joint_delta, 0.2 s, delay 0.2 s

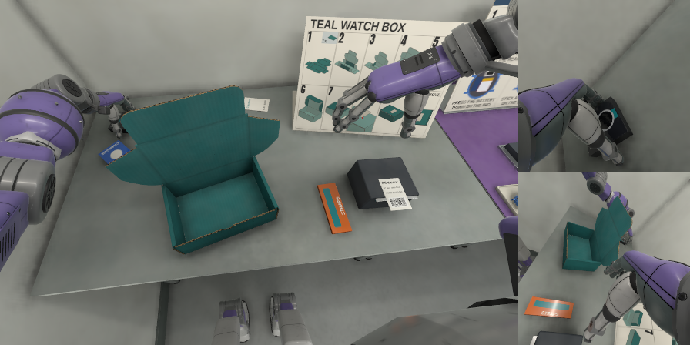R joints 40 71 -14 124 102 -80 -32, 344 -238 1091, -2 -3 -100, 29 96 -3, 96, tips 15 -12 123, 21 105 125, 4 107 126, -12 107 122. L joints 64 28 -22 35 49 -48 -31, 638 377 865, 2 7 -100, -98 21 0, 95, tips 15 8 124, 21 -102 126, 4 -102 125, -12 -103 122. Torso joints 510. Base. Head -6 60. Camera 103 -7 1388, 50 -5 -87, -10 -99 0

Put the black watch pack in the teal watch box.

Rt500500500i500501500m500501500r500500500 L500500500501500500501490t500493500i500504500m500506500r500504500 B500500500
